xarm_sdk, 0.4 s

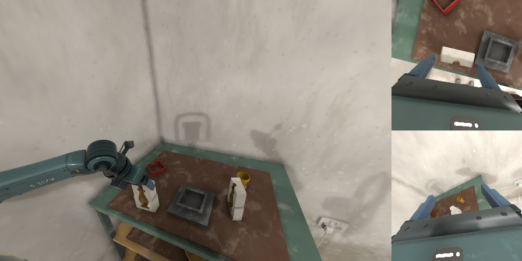R 356 -298 453, 93 17 -32, 3 -91 -40, 110. L 414 317 163, 44 0 -90, -2 -100 -1, 98. Base. Camera 119 23 539, 88 23 -41, 25 -97 0
right.set_servo_cartesian([355.8, -298.4, 453.4, -128.6, -58.9, -45.1])
right.set_gripper_position(850)
left.set_servo_cartesian([414.1, 316.9, 162.6, -179.4, -26.1, -1.2])
left.set_gripper_position(757)
base.move(0.0, 0.0, 0.0)

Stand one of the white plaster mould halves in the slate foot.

right.set_servo_cartesian([355.9, -298.4, 453.4, -128.6, -58.9, -45.1])
left.set_servo_cartesian([434.2, 316.6, 124.9, -179.7, -26.5, -1.1])
left.set_gripper_position(541)
